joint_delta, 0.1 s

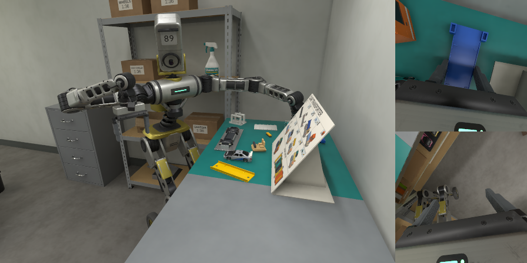R joints 148 86 -125 125 106 -106 40, 302 -355 969, 0 0 -100, 0 -100 0, 110. L joints 85 51 -91 64 -106 71 -131, 594 439 824, 28 19 -94, 55 -83 0, 59. Torso joints 311. Base. Camera 1128 -631 1294, -76 54 -37, 60 80 -4

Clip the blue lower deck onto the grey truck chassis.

R500501500500500500500500 L507503502505501508500490 B500500500
